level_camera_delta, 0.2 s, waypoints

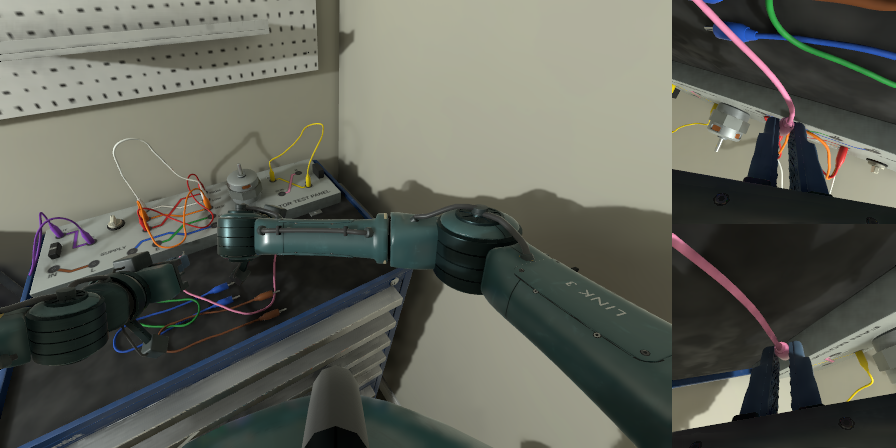R -105 424 440, 13 65 75, -95 -12 27, 11. L -283 405 330, 2 53 85, -98 18 -9, 10. Base. Head 0 43. Camera 1427, 0 68 73, 100 0 0

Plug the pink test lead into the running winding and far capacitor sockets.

R508466487504522525489 L504485507495486478490 B500500500
